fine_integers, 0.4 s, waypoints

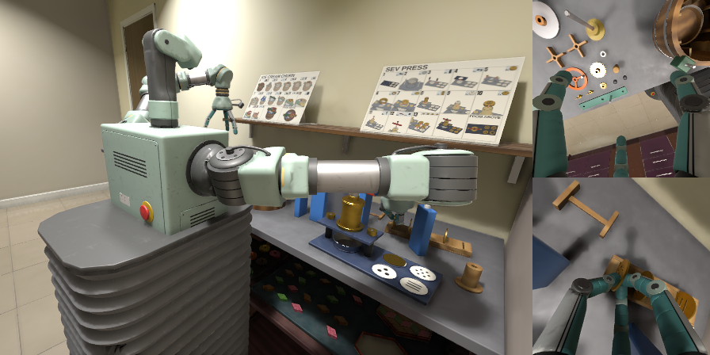R 591 -457 858, 60 0 -80, 0 -100 0, 0, tips 0 -10 146, 5 4 146, -7 4 145. L 502 307 1094, 0 0 -100, 0 -100 0, 142, tips 0 82 147, 71 -41 147, -71 -41 147. Base. Camera -304 -548 1213, 77 57 -28, 60 -80 4
59149,-45746,85783,29790,61,9949,14,0,-969,14632,522,422,14589,-659,418,14524,50172,30740,109447,-31408,2,32,14210,0,8200,14657,7107,-4109,14653,-7107,-4104,14654,0,0,0

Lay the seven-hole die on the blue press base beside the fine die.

55946,-45740,91405,30295,-1325,10973,0,0,370,13906,-578,-678,13689,505,-523,13704,50170,30749,109446,-31412,2,33,14210,0,8202,14656,7107,-4109,14652,-7109,-4105,14653,0,1,-3
